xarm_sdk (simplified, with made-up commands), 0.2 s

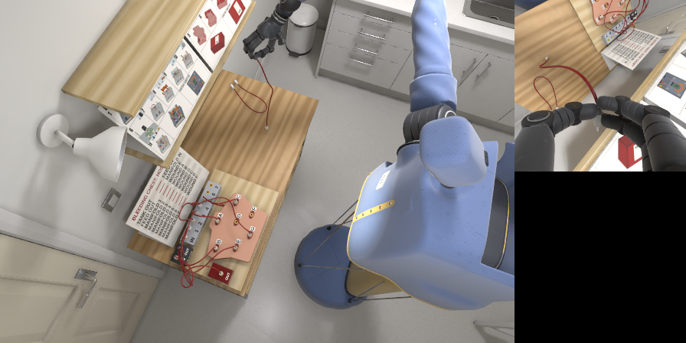R 760 -445 1350, 40 40 -82, 53 63 57, 0, tips 0 -14 160, 15 4 159, -15 12 161. Base. Camera 389 439 2438, 14 -35 -93, -93 -37 0
arm.set_servo_cartesian([760.1, -445.0, 1349.6, 145.4, 2.5, 138.6])
arm.set_gripper_position(0)
arm.move_thumb(0.0, -14.4, 160.4)
arm.move_index(15.2, 4.0, 159.1)
arm.move_middle(-15.2, 12.0, 160.9)
base.move(0.0, 0.0, 0.0)

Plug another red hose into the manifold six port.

arm.set_servo_cartesian([766.2, -449.5, 1338.0, 143.7, -3.4, 126.1])
arm.move_thumb(0.0, 0.4, 150.4)
arm.move_index(15.2, -3.0, 154.5)
arm.move_middle(-15.2, -1.0, 154.8)
base.move(0.1, 0.0, 0.0)
